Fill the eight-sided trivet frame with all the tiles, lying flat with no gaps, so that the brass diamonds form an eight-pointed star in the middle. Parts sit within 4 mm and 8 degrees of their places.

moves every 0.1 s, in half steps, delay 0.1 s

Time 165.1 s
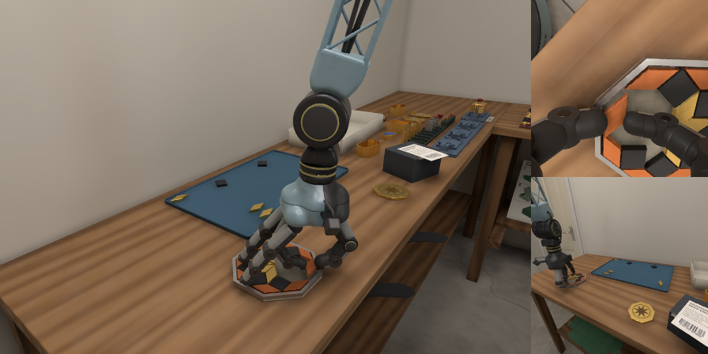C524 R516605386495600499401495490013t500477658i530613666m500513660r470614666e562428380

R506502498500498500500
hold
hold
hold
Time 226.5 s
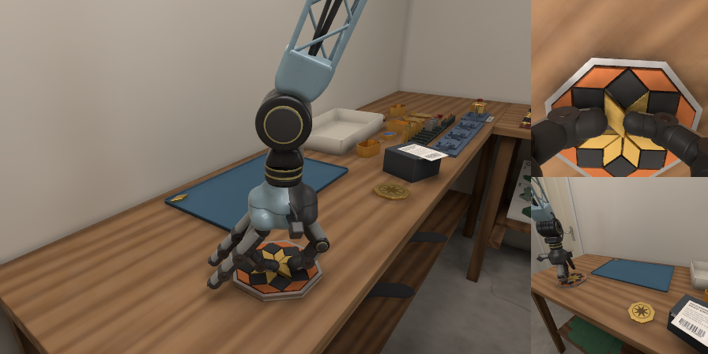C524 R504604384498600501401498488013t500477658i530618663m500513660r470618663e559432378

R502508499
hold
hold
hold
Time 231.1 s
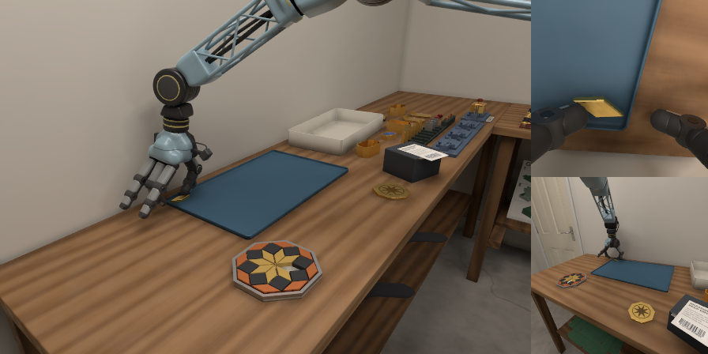C524 R440604459486599498449491414058t500458665i530625657m500540667r470625657e548478434

R525500484
R524498485t500500501
R516498491
R506494498
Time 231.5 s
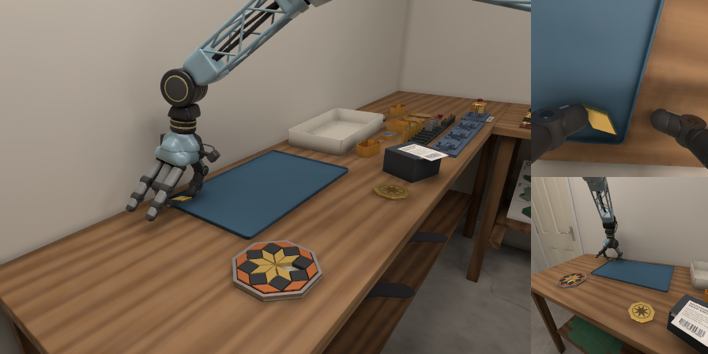C524 R445604456486599498449491415059t500458665i530625657m500540667r470625657e550472433

R501488502
R500480503499498498500
R498482507499494496500
R493492515497486492500
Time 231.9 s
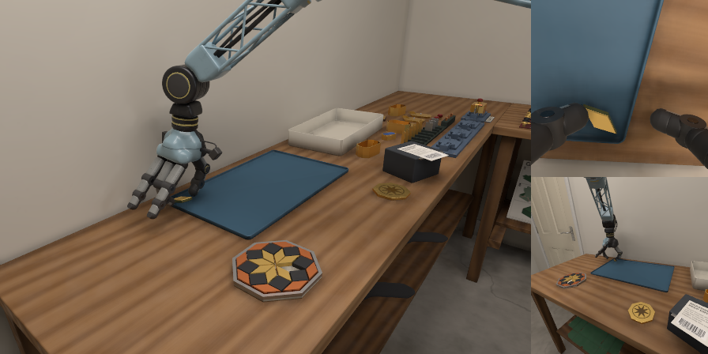C524 R446601456486599497450491414058t500458666i530625657m500540667r470625657e550471434

R488500524496478488500
R485500531496474488500
R486498525497476490500
R491500519497484492500
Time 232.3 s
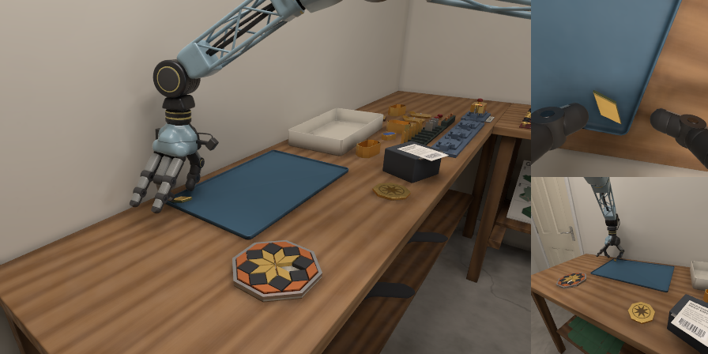C524 R443600461494600493463492408058t500458666i530625657m500540667r470625657e548484436

R494500509499492496500
hold
hold
hold
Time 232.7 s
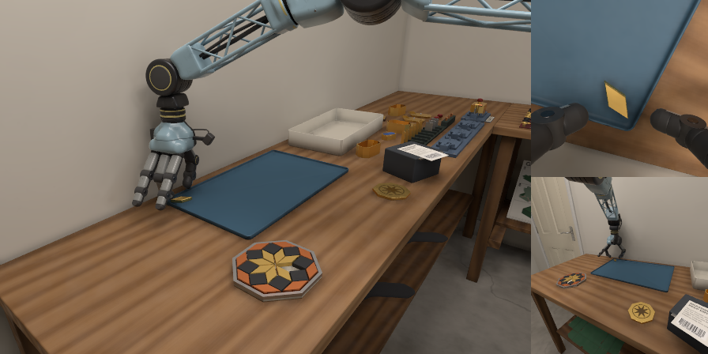C524 R443600462498600492468492406058t500458666i530625657m500540667r470625657e547488436

R500500500500496500500t500502497m500498498
R502504499502494499500t500505492m500495493
R502506499503492500500m500495493
R502506499503492500500m500495495
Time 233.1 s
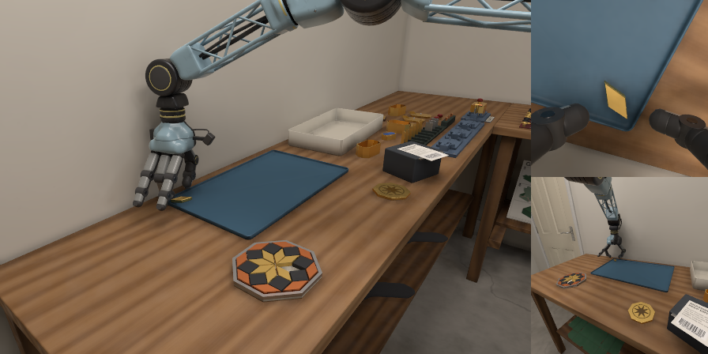C524 R443601462498600493470493405051t500461662i530625657m500536663r470625657e547489436

R502504499503490500500m500496499
R502506499502490499500t500501500m500495500
R502506499502490499500t500501501m500495500
R502504499502492499500t500503501m500495500
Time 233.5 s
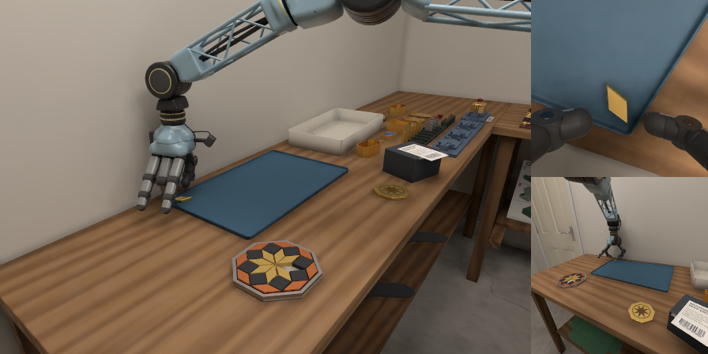C524 R443602462499600494477494403044t500464657i530625657m500531660r470625657e547489435

R502504499503492500500m500495500
R502506499503492500500t500503500m500495500
R502510499502492499500t500504500m500495500
R502514499502494499500t500506500m500495500
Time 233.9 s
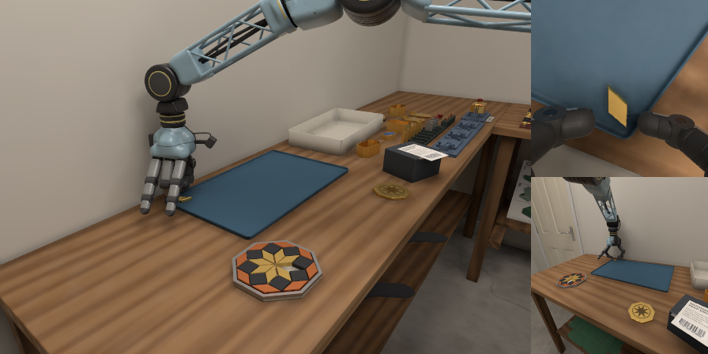C524 R443603462499600496482496402035t500467658i530625657m500525660r470625657e546490435

R500518497m500495500
R500516500t500505500m500495500
R500510500t500504500m500495500
R500506500t500504500m500495500
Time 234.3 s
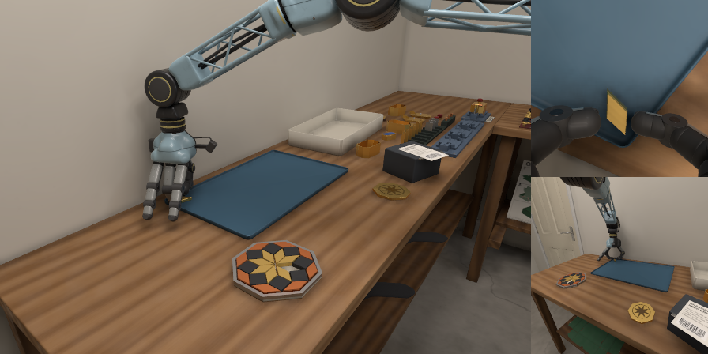C524 R443606462500600497484497401024t500472658i530625657m500519660r470625657e546492435

R500500500t500504500m500495500
Rt500505500m500495500
Rt500505500m500495500
Rt500505500m500495500
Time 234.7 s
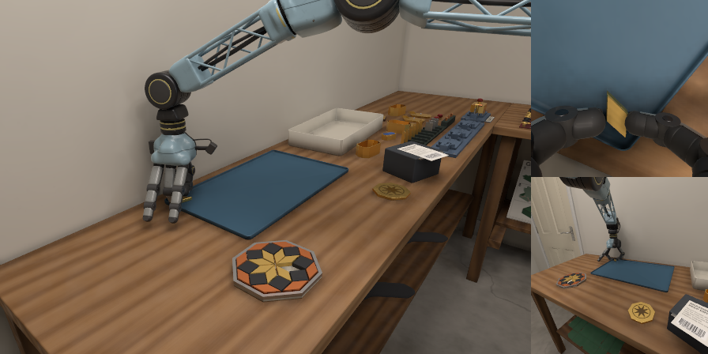C524 R443607462500600497484497401014t500476659i530625657m500514660r470625657e546492435

R500500500t500501499m500499499
Rt500502498i500497503m500497498r500497503
Ri500495504r500495504
Ri500495505r500495505
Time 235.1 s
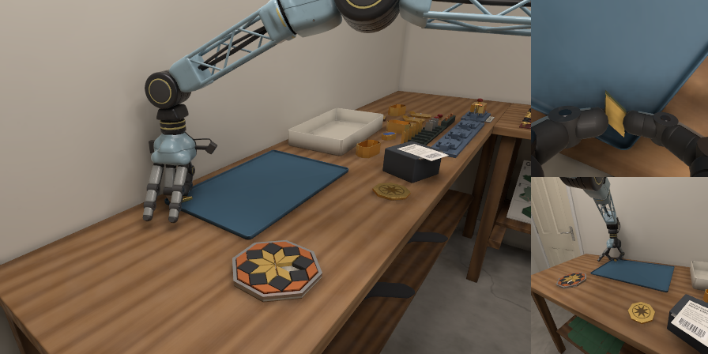C524 R443606462499600497484497401013t500477659i530625657m500513661r470625657e546492435

hold
R500494500i500495504r500495504
R500482500
R508466491500502500500
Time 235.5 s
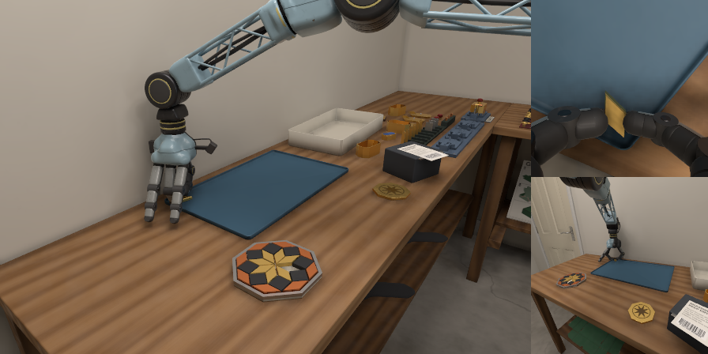C524 R443606462499600497484497401013t500477658i530618663m500513661r470618663e546492435

R524454472500506500500
R544450452500508500500i500498501r500498501
R557456438500512500500
R567472429500514500500i500498501r500498501e521388472
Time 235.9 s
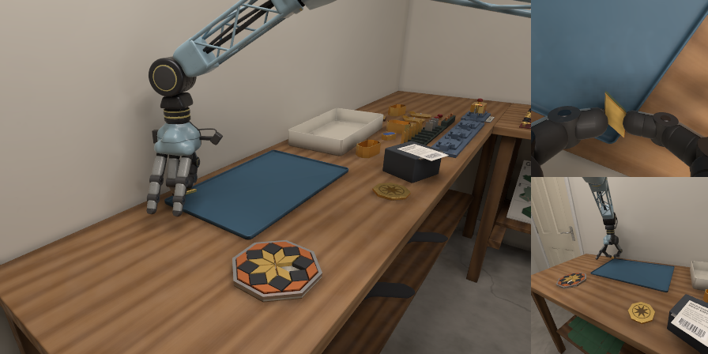C524 R449597455499600497480497402013t500477658i530615665m500513661r470615665e548477434

R574488415499518498500e523398461
R583496407499518498500e523404453
R590498399499520498500e525410449
R595498393499522498500
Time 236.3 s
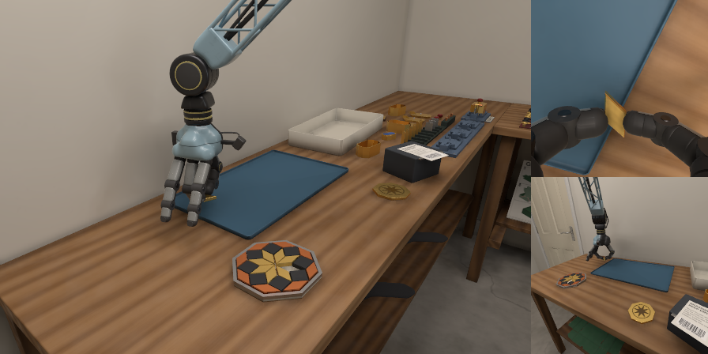C524 R466595435498600497467497406013t500477658i530613666m500513661r470613666e555451424

R598498390499522498500
R598498390499522498500
R598498390499522498500
R597500392500522497500
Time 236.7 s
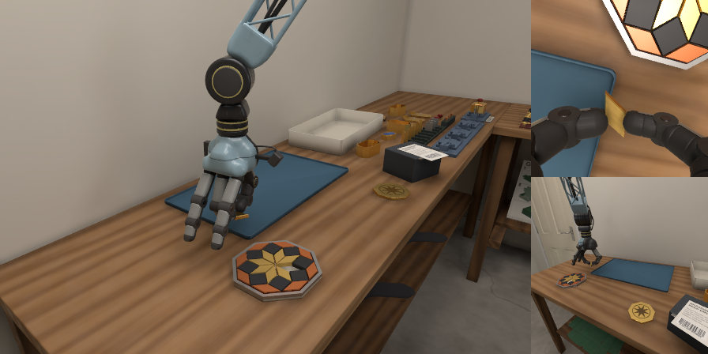C524 R486595413497600497452496412013t500477658i530613666m500513661r470613666e560435411

R592502395500520497500
R582508405499518498500
R564520425499514498500
R550528446499510498500
